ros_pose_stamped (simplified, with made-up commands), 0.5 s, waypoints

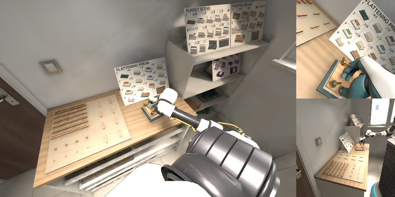R 396 -392 107, -1 0 -100, 99 -15 -1, 19, tips 15 30 125, 23 63 125, 6 64 126, -10 41 66, -21 39 59. Base. Head -40 46. Camera 54 -57 707, 53 -44 -72, -64 -77 0
pose: {position: {x: 0.3957, y: -0.3922, z: 0.1068}, orientation: {x: -0.757, y: -0.654, z: 0.003, w: 0.001}}
gripper: {position: 0.0189}
thumb: {thumb_x: 0.0147, thumb_y: 0.0297, thumb_z: 0.1247}
index: {index_x: 0.0235, index_y: 0.0635, index_z: 0.1252}
middle: {middle_x: 0.0064, middle_y: 0.0638, middle_z: 0.1255}
ring: {ring_x: -0.0097, ring_y: 0.0406, ring_z: 0.0657}
little: {little_x: -0.0214, little_y: 0.0391, little_z: 0.0594}
base: {forward: 0.0000, left: 0.0000, turn_left: 0.000}
head: {pan: -0.698, tilt: 0.804}

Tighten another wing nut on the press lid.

pose: {position: {x: 0.3982, y: -0.3891, z: 0.1023}, orientation: {x: -0.757, y: -0.653, z: -0.002, w: 0.003}}
gripper: {position: 0.0185}
index: {index_x: 0.0235, index_y: 0.0637, index_z: 0.1252}
middle: {middle_x: 0.0065, middle_y: 0.0633, middle_z: 0.1248}
ring: {ring_x: -0.0098, ring_y: 0.0407, ring_z: 0.0654}
little: {little_x: -0.0210, little_y: 0.0392, little_z: 0.0590}
base: {forward: -0.0001, left: 0.0001, turn_left: 0.000}
